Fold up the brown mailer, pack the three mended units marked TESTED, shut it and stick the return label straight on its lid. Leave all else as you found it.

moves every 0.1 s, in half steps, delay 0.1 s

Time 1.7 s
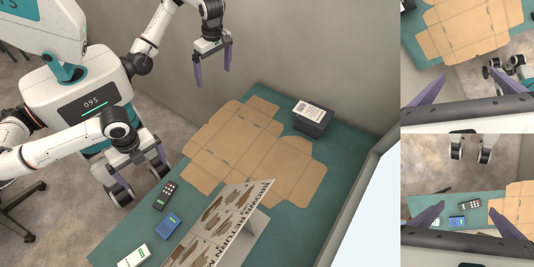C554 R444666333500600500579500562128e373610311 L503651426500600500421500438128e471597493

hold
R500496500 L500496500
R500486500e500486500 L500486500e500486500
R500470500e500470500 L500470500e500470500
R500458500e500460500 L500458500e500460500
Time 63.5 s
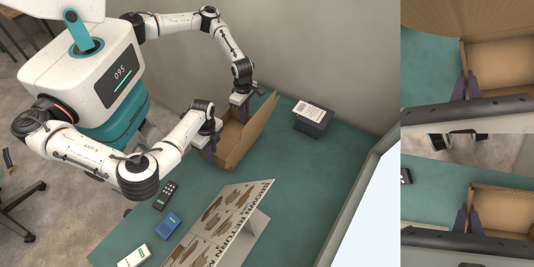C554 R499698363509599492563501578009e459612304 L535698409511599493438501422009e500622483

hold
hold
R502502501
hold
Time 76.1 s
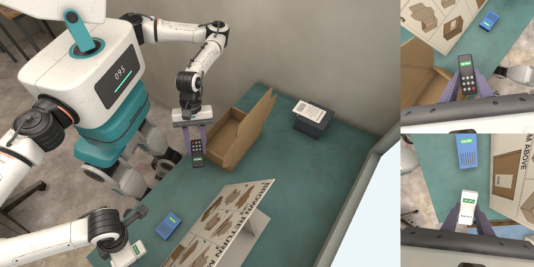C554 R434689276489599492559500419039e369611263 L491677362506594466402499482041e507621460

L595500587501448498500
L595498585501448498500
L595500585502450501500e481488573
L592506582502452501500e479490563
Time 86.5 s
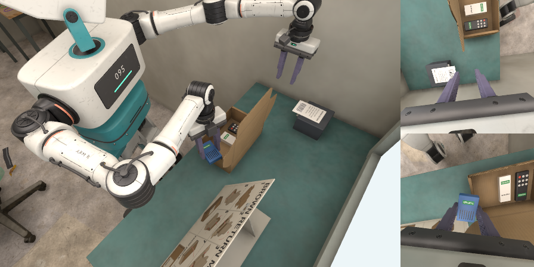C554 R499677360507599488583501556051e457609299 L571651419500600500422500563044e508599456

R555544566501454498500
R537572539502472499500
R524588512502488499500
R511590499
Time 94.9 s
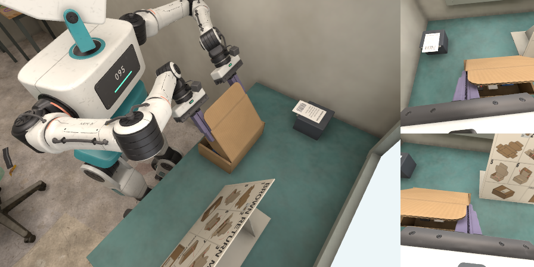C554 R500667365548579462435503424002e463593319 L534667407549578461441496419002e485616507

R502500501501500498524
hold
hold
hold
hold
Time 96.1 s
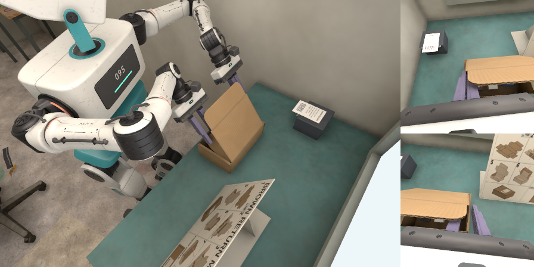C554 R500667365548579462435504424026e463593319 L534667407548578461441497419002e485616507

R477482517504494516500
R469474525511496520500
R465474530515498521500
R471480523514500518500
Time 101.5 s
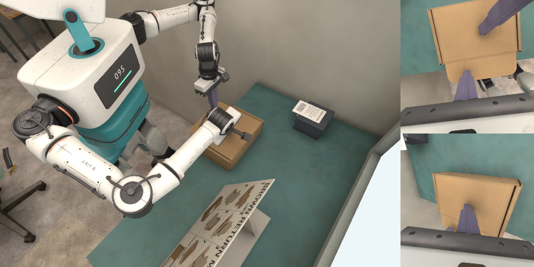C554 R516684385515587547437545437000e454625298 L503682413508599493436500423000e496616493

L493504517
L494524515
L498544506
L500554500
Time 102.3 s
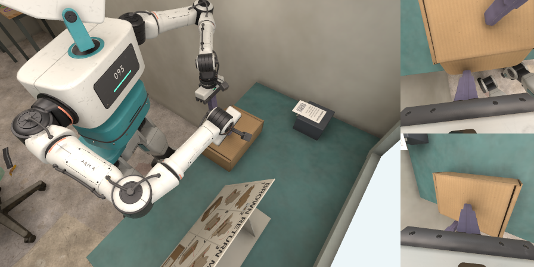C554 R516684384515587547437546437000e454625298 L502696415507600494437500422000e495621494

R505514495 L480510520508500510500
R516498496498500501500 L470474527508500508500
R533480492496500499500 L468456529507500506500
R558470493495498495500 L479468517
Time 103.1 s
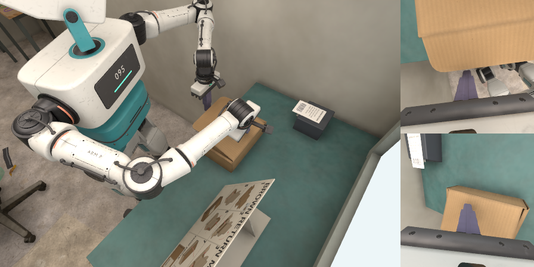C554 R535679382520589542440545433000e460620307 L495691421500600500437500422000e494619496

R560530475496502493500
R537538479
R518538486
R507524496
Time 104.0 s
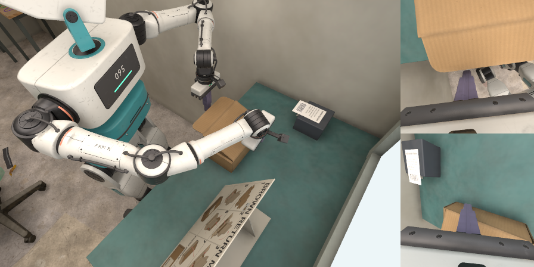C554 R547688377524589539442545433000e463623318 L495691421500600500437500422000e494619496

hold
L498500499
hold
L500500500
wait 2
R494506509 L517456492
R488510515500502500500 L534420482
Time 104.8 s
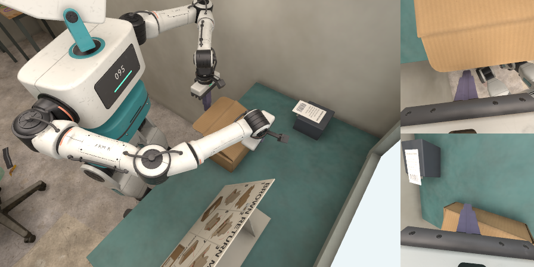C554 R547688377524589539442545433000e463623318 L495691421500600500437500422000e494619496

R491508510 L532444480500502500500e516472479
L524486481
L524504479
L529506475
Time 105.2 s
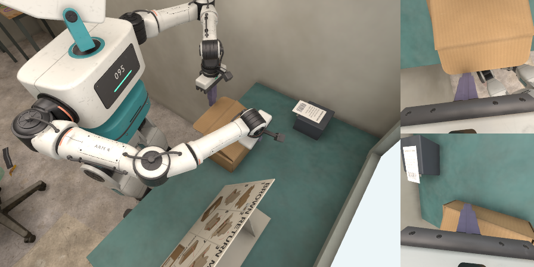C554 R545689379525589539441545433000e463624317 L502681417500600500437500423000e497615491

L535506470
L540504465
L543502464
L543500464
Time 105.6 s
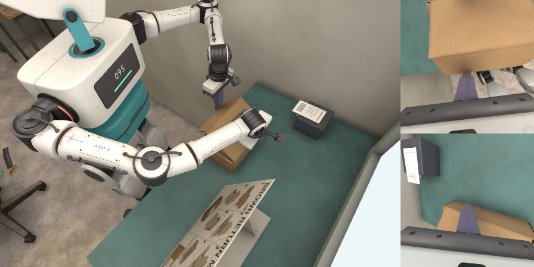C554 R545689379525589538441545433000e463624317 L508681412500600501437500423000e500615486

L540500465
L535504470
L522516481494500492500
L508526492489500487500
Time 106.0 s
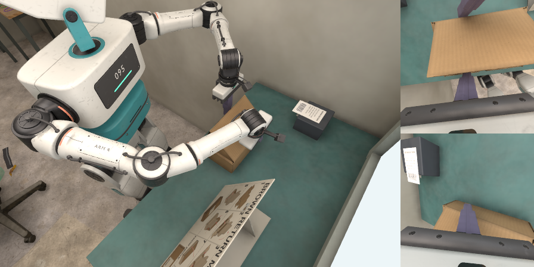C554 R545689379525589538441545433000e463624317 L516682405500600500437500423000e503616479

L502530501487500486500
L502526501489500487500
L502514499494500492500
L501504498
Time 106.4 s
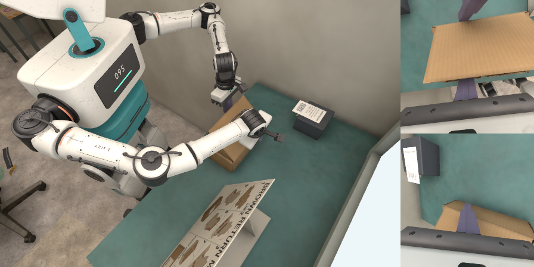C554 R545689379525589539441545433000e463624317 L518687404510599492437500423000e501619484

hold
hold
R498476499
R497448495501500502500
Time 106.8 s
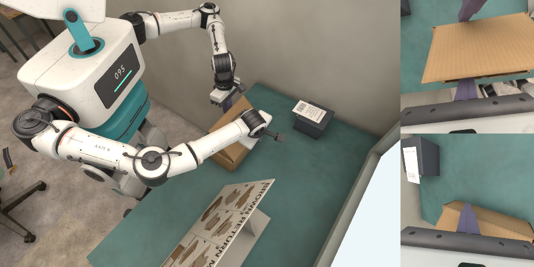C554 R545689379524589539441545433000e463624317 L518688404511599491437500423000e500619484

R485430494505500505500 L500500500
R470426494508500508500
R449432499510500511500 L500500500500500500500
R433444505509500513500
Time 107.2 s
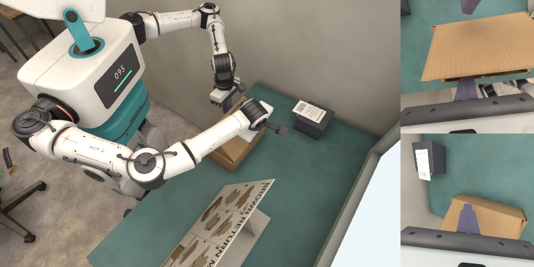C554 R541673378521588542439545435000e462618312 L518688404511599491437500423000e500619484

R429464510508500510500
R434486514504498507500
R448504515503498505500
R465516516 L500500500499500498500
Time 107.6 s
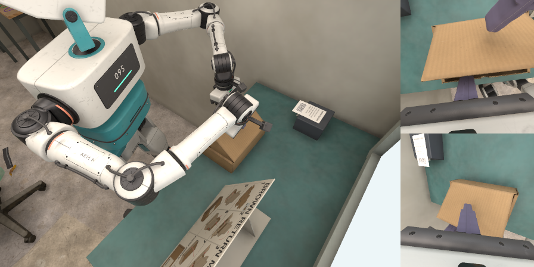C554 R525667380515587546436544437000e457616301 L518688404511599491437500423000e500619484

R475530516 L501502498490500489500
R478540519 L502502499481500478500
R479544517 L502498499479500476500e475498547
R484542512 L502492499483500479500
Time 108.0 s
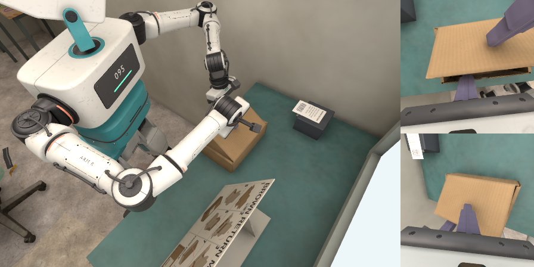C554 R520673384515587547436545438000e456619299 L518688404524595481437500423000e496620492

R492530506 L498478501489500487500
R495520503 L490470508497500497500
R498514501 L481466516505500505500
R498516501 L473466524511500513500
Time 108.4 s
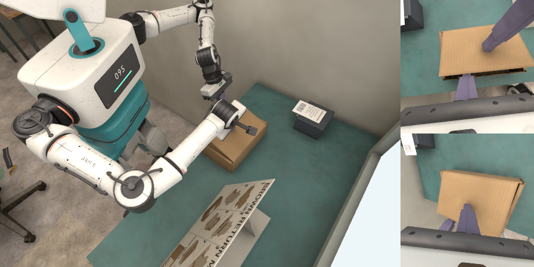C554 R519677384515587547436544437000e456621300 L516684405528593477437500423000e494619495

R495520503 L465464532517500521500
R495524505 L457468536521500524500
R495526505 L471482523514502516500
R493524504 L490494508
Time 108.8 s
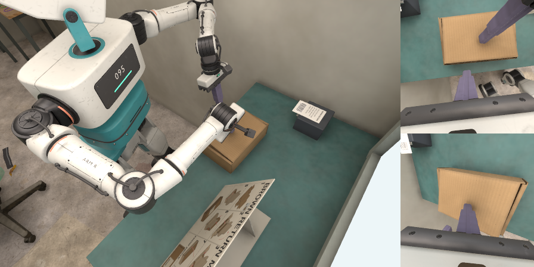C554 R518681385515587547436544437000e456623300 L508676411515598488436500423000e495614495

R495522503
R498518501
hold
hold
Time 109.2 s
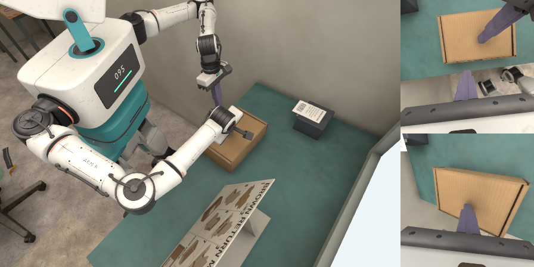C554 R517685386515587547436545437000e455625300 L508676412514598489436500423000e495614494

R500508500
hold
R500496500 L512494503496494501540
R500476500 L531482508489482501540
R493462488491500502530 L556480515481468503540
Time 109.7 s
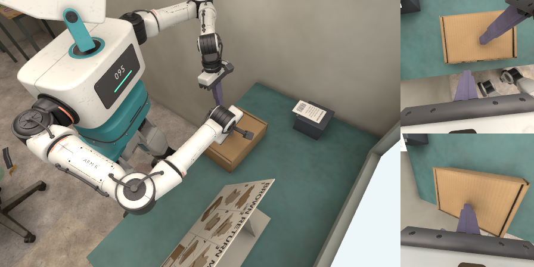C554 R517684385514587546436544437000e455625300 L510675412514598487439498421000e495614495

R479460463478500506500 L583488522470456504540
R463466443463500513500 L600500529464446505540
R455464428452500516500 L606506530462442504521
R453462426450500516500 L608508529460440504500
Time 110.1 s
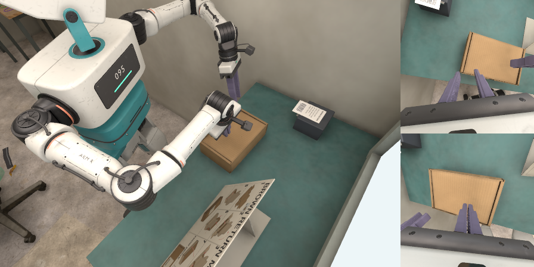C554 R512676376509596528434527430014e457616300 L528673418518594470471476407042e487614505

R460466433457500515500e509436521 L610508529460440504500
R471476453468500512500 L610508529460440504500e481504516
R487488478 L610508529460440504500e490504508
L610508529462440504500e498506501
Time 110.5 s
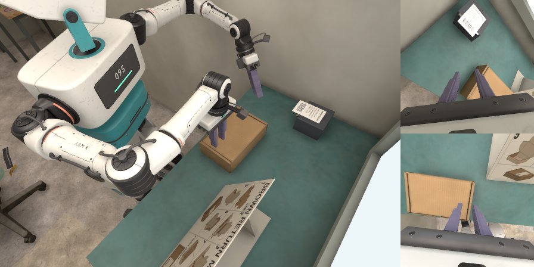C554 R504669364501600500432500426030e459602304 L556675426535581453519445418042e480616511

L608508529462440504500
L603512517464448503500
L592520504472458503500
L576526487481472501500
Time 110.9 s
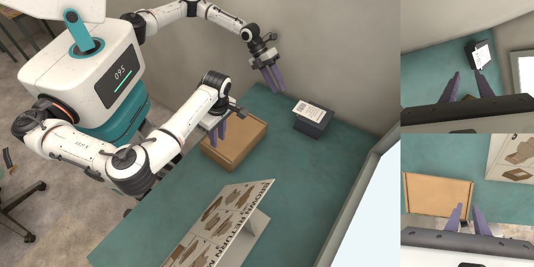C554 R504669364500600500432500426030e459602304 L576677431550571450545430445042e482619509

L557528472492486500500
L534524474
L512512485500498500500
hold
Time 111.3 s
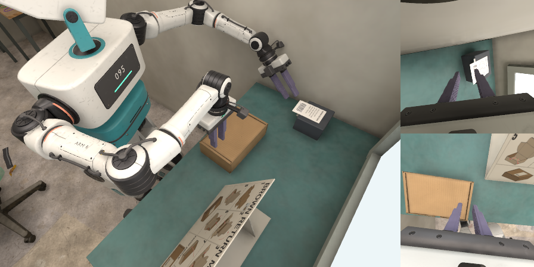C554 R504669364500600500433500426030e459602304 L587682427554569451551427454042e488623501

L499500498
hold
L506502493
L516504486
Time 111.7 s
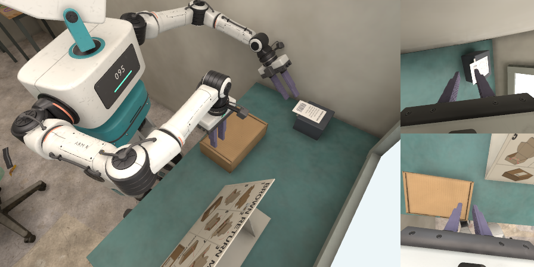C554 R504669364500600500433500426030e459602304 L587683426554569451551427454042e489624500

L524508479500502500500
L530510473
L530508473
L527504476
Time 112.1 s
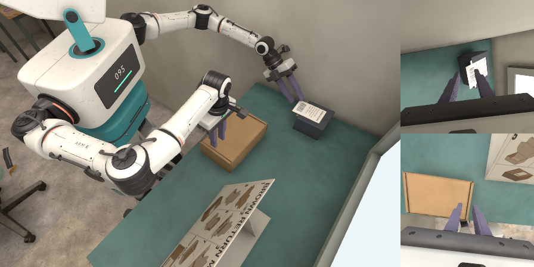C554 R504669364500600500433500426030e459602304 L592684421554569451551427454042e493626495

L519502484500500500460
L508498494501500498460
L502494499501500498460
L502490499498500499470
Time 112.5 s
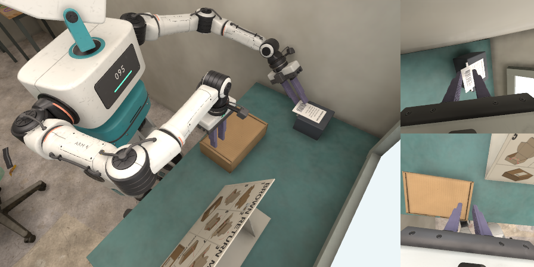C554 R504669364500600500433500426030e459602304 L595685419553569451551428453020e496627490

L507486489e505490495
L499504498
L499504496
hold
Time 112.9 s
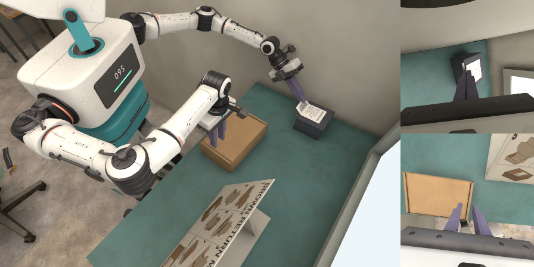C554 R504669364500600500433500426030e459602304 L596681418554568450550426455000e496625490

L497494497502500501500
L494476500
L491454504
L491440510
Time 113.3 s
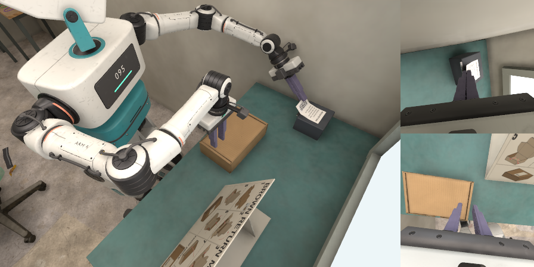C554 R504669364500600500432500426030e459602304 L596678418554568451550427454000e496624491

L491438510
L491436510
L492440508
L492448506
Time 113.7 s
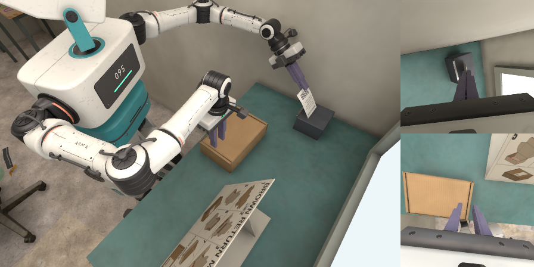C554 R504669364500600500433500426030e459602304 L594664420554568451550427454000e495619495

L495466503
L498486501
hold
hold
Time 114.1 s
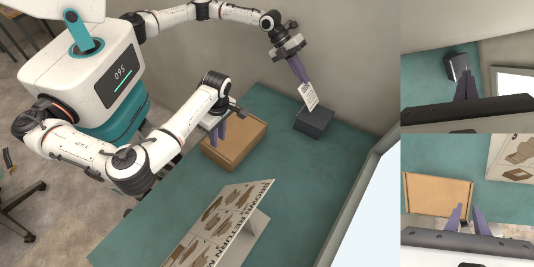C554 R504669364500600500433500426030e459602304 L593658421554568451550427454000e494617496

L469500484
L437502465e483492525
L414502450499502502500e480488528
L399500442
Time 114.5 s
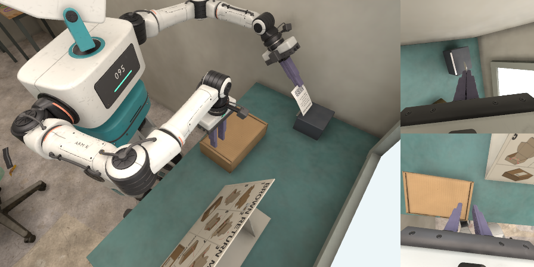C554 R504669364500600500433500426030e459602304 L581658414554568450550427454000e491615500

L394502439
L393502436498502501500
L392504438
L394502439
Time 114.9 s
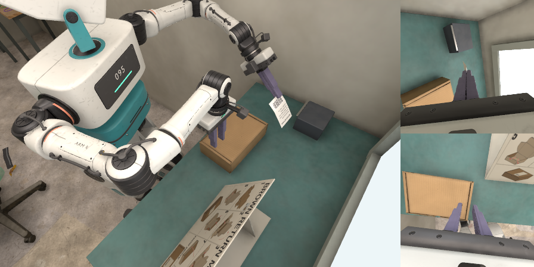C554 R504669364500600500433500426030e459602304 L560658402553568450550427454000e489615502

L393502436499502502500
L394504439
L399510444498502501500e522506471
L406520455e521512468
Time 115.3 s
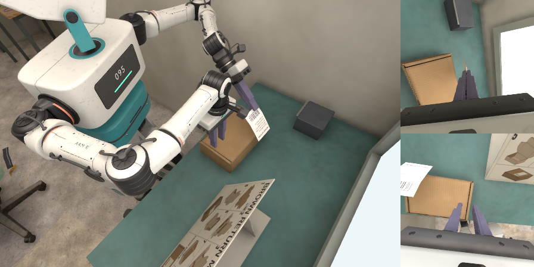C554 R504669364500600500433500426030e459602304 L534659387553568448550426454000e493618496

L425542478499502502500
L444560502
R500500500 L458562518
R504500499498500499500 L467556524
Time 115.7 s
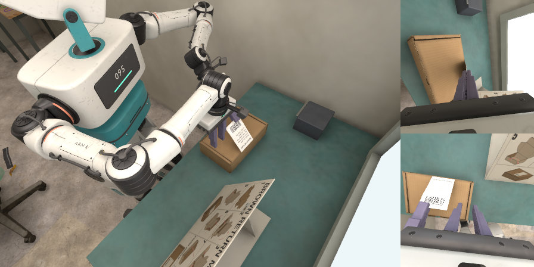C554 R504669364500600500433500426030e459602304 L522669385552568448550427454000e494623494

R531500500493500494500 L473550524
R560504501489500489500 L480542520
R579510515487500486500 L486534515
R585516529489500487500 L491526510
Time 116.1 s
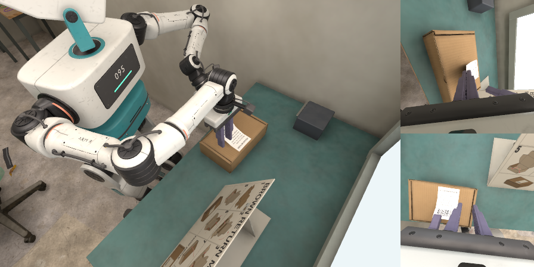C554 R513670364505600494432499426030e461601308 L516679390552568448550427454000e489628499

R577520539 L494516507
R557520542
R530514527
R510506509
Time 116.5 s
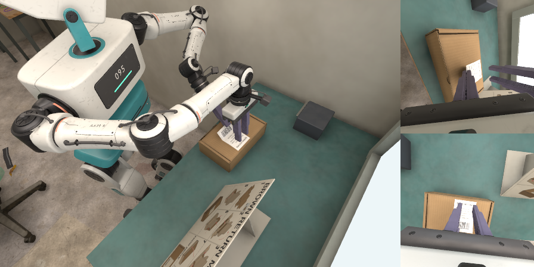C554 R527674372509599490432499426030e466604326 L515682391552568448550427454000e488629500

hold
hold
R505530497
R510558492
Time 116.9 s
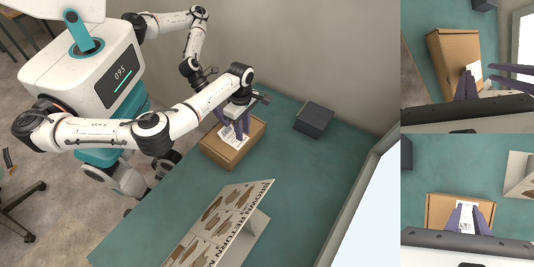C554 R528675373510599491432500426030e466604328 L515681391552568448550427454000e488629500

R505560495
R502544501 L500500500500500500513
R500524500
L500498500
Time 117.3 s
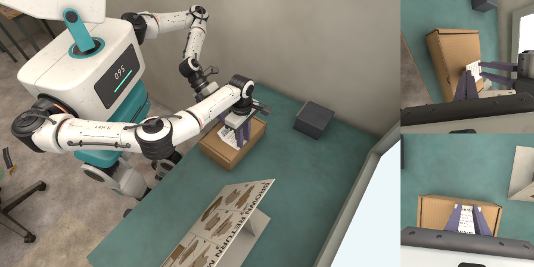C554 R529685372510599490432500426030e467610329 L515682391552568448550427454000e488629500

hold
hold
hold
hold
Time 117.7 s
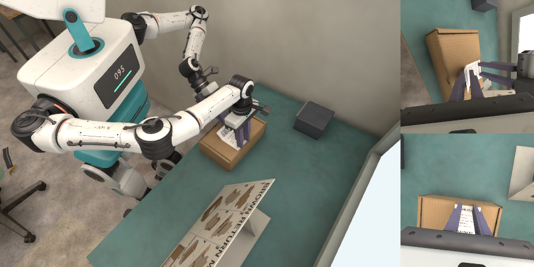C554 R529685372510599491432500426030e467610328 L515681390552568448550427454013e488629500

hold
L504498499
L504496499
L504496501
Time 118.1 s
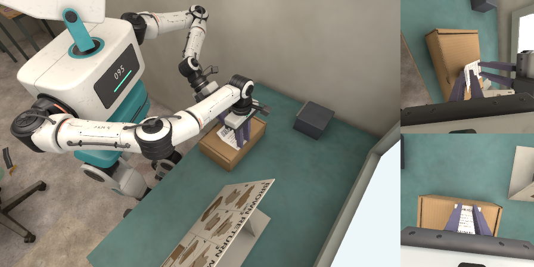C554 R529685372510599491432500426030e467610328 L515681391552568448550427454013e488629500

L509496513500502500500e493482513
L517496523500506500500
L518498525500518500500
L517500523500532500500
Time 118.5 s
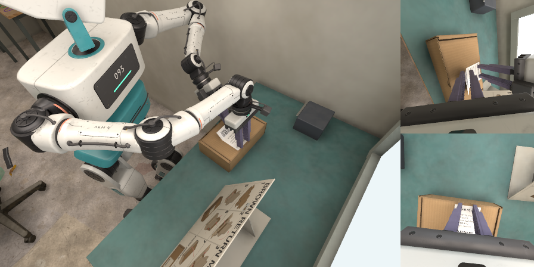C554 R529685372510599491432500426030e467610328 L517680394550568446548427452013e486626504

L510500517500540500500
L505502512500542500500
L504502509500542500500
L504502507500542500500e497476505
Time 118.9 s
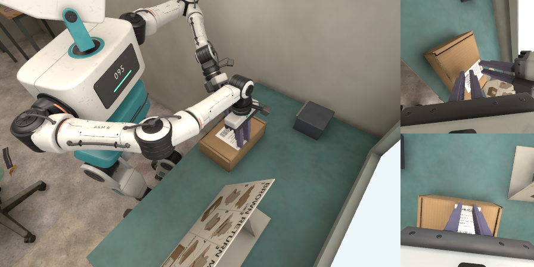C554 R529685372510599491432500426030e467610328 L519680398529568433530427439013e477617513

L505504505500540500500
L503504505501540498500
L500504506501544498500
L502504509498550499500e517520484
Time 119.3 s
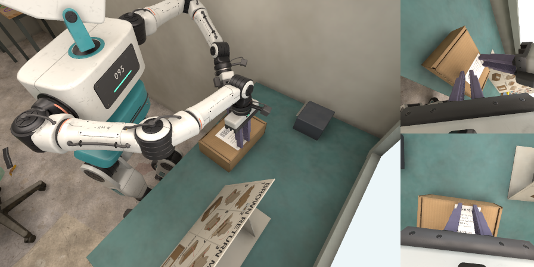C554 R529685372510599491432500426030e467610328 L520680399512568427512427433013e478615513

L502502509498552499500e523528477
L500502506498548499500e529524470
L501510504498538499500
L501532502501520498500
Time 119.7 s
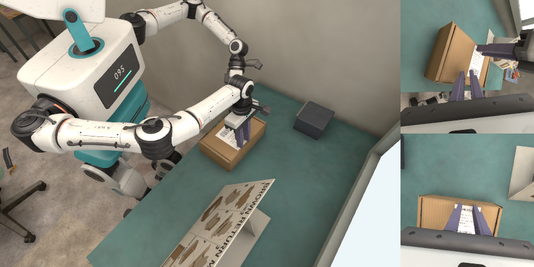C554 R529685372510599491432500426030e467610328 L521681401483567427485425435013e485620506

L500540500
L500526500500500500500
R497514505
R486512513
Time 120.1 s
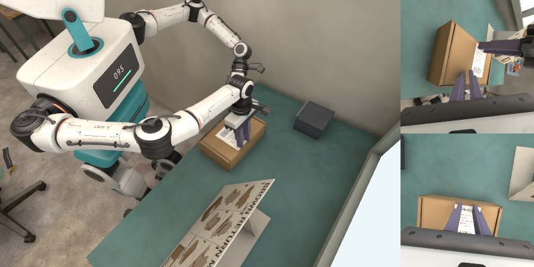C554 R529685372511599490432500426030e467610329 L521684402482566427483425436011e485622505

R475512524
R464512534 L498522499
R461512539
R460512541
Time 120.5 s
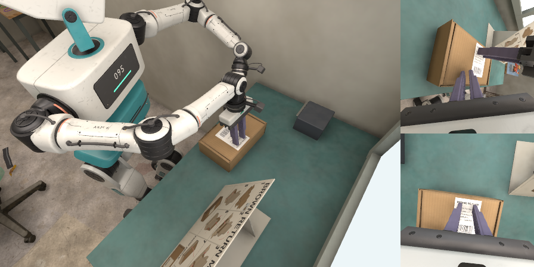C554 R524685376512599489432500426030e466609328 L521684402482566427483425436011e485622505

R455512544
R455512544
R458512543
R463512538
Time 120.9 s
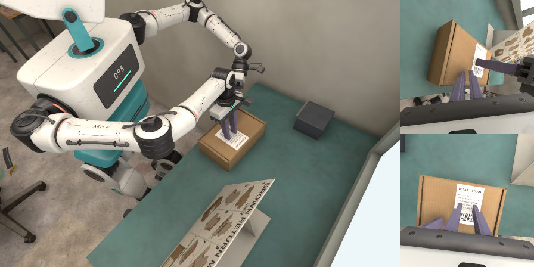C554 R517685383512599489432500426030e467609328 L521684402481566427483425436011e485622505

R474512526
R483510518
R491502510 L501514498
R494482507 L501490498
